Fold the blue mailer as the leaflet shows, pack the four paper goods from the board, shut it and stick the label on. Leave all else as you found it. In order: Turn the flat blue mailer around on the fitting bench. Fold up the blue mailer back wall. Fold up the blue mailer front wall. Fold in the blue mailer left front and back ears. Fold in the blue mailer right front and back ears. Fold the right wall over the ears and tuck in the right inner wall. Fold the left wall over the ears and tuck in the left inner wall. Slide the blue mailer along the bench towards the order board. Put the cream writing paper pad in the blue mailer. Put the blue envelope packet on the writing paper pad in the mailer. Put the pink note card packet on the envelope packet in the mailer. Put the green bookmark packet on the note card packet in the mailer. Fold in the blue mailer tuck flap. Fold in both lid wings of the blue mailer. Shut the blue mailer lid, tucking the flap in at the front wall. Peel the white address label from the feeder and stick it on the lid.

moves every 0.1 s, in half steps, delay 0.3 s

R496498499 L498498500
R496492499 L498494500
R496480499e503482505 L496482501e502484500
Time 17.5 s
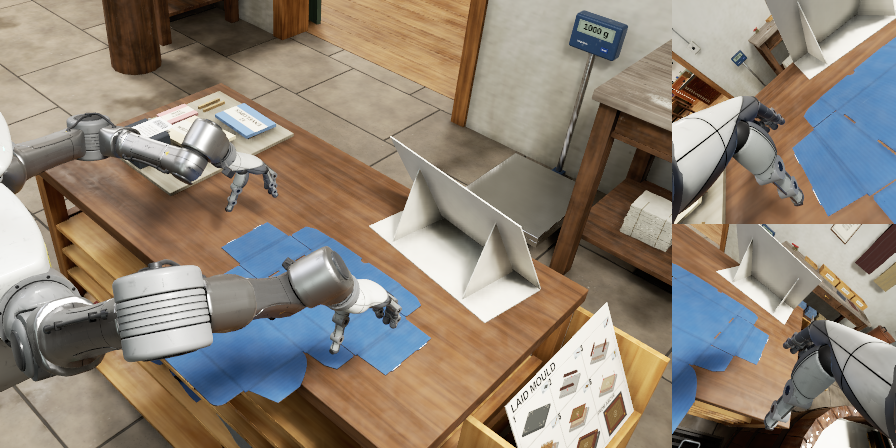C539 R524746473500600500577500564104t509490633i525612635m507613635r489613631e459655390 L462770598500600500423500436104t509510633i525388635m507387635r489387631e362742617

R496464501e505466505 L496464499e500466500
R496450501e504452507 L496450499e502454500
R496442499e496444511 L496442499e504452499
R498446498e498448509 L498448500e502454500
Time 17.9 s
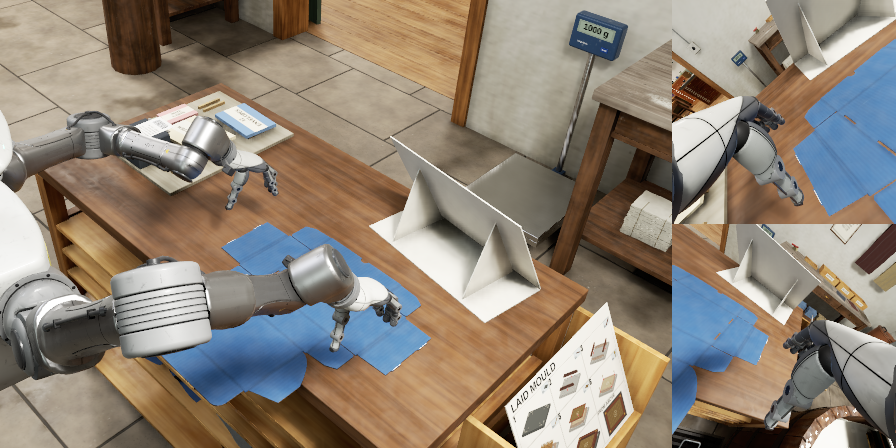C539 R524744473500600500577500564104t509490633i525612635m507613635r489613631e459653390 L462767599500600500423500436104t509510633i525388635m507387635r489387631e363740617

R498452498e502454508 L498454500e502456500
R498456498e503458505 L498458500e502458500
R496454499e503456505 L498456500e502458500
R496456499e505456505 L496456501e500458500
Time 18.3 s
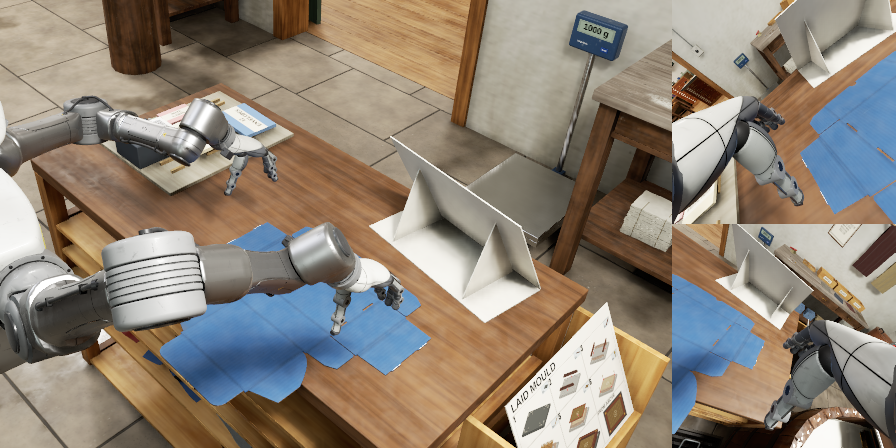C539 R523733473500600500577500564104t509490633i525612635m507613635r489613631e458643391 L462757598500600500423500436104t509510633i525388635m507387635r489387631e363730617

R496462501e511464504 L496464499e500462498
R496476501e513478501 L496478499e500474498
Re509492502
hold
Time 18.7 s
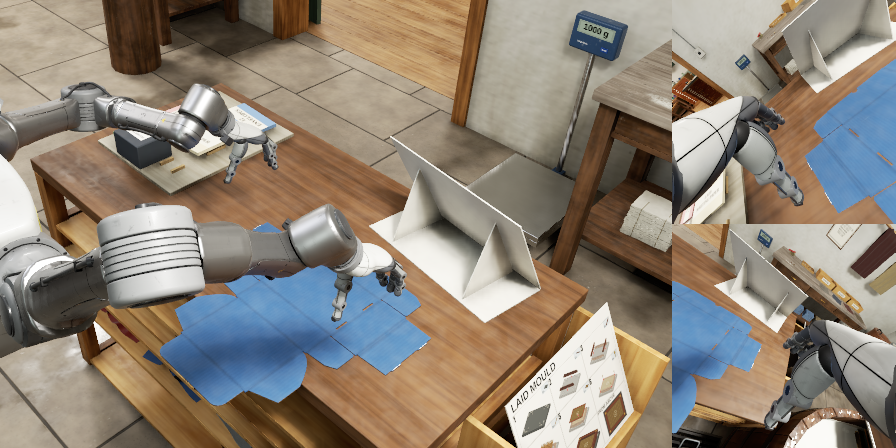C539 R524725472500600500577500564104t509490633i525612635m507613635r489613631e458634391 L462748599500600500423500436104t509510633i525388635m507387635r489387631e363722617

hold
hold
L496496501
B496497503
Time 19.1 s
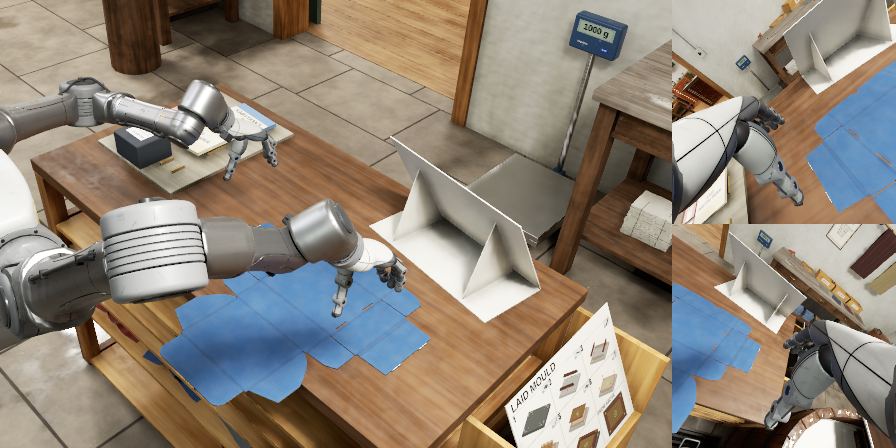C539 R524723473500600500577500564104t509490633i525612635m507613635r489613631e459632390 L462747598500600500423500436104t509510633i525388635m507387635r489387631e362718617

B488488509
B476477517
B467467524
R496498482 B462462528
B462461529
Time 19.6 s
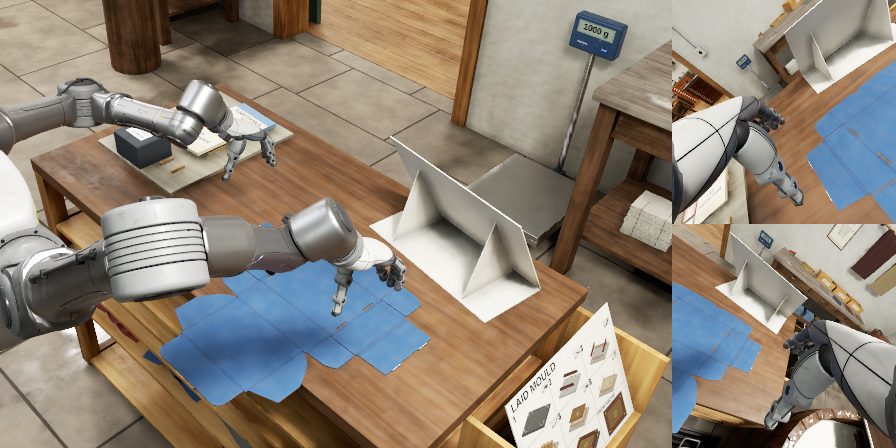C539 R523723473500600500576501565104t509490633i525612635m507613635r489613631e460632388 L461747598500600500424500435104t509510633i525388635m507387635r489387631e360718614

B466466525
B474475519
B486487510
hold
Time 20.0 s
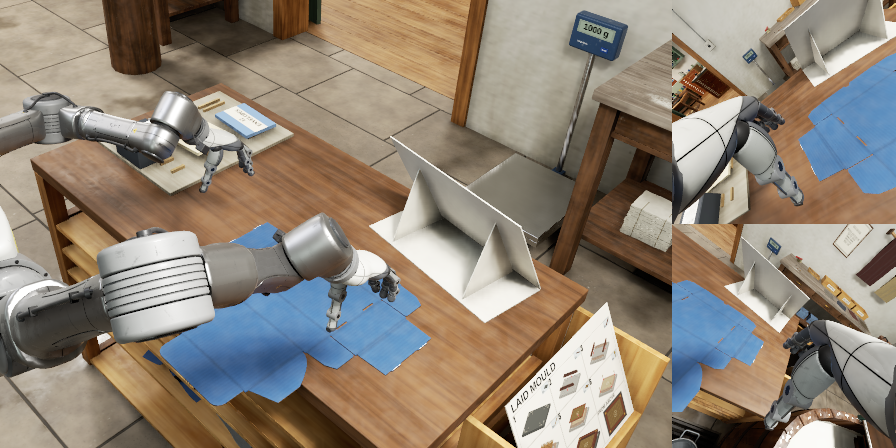C539 R520723463500600500571500570104t509490633i525612635m507613635r489613631e464632376 L448745583500600501429500430104t509510633i525388635m507387635r489387631e348718594

hold
hold
hold
hold
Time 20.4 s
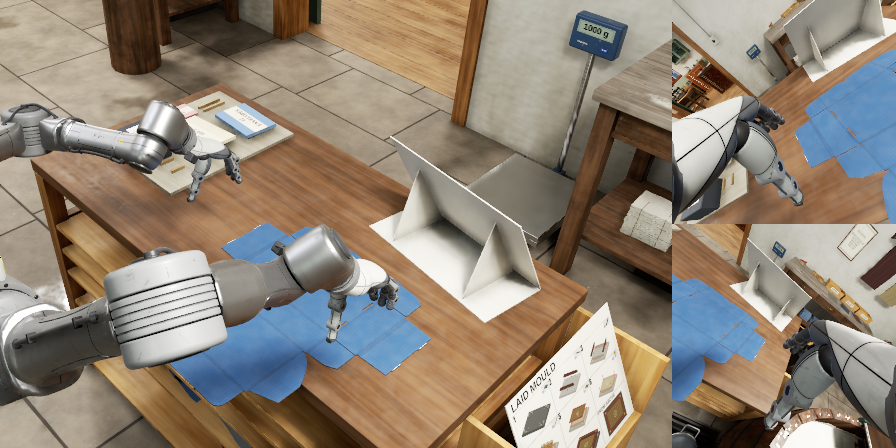C539 R520723460500600500569500573104t509490633i525612635m507613635r489613631e466631372 L444746578500600500431500427104t509510633i525388635m507387635r489387631e342718584

hold
hold
hold
hold
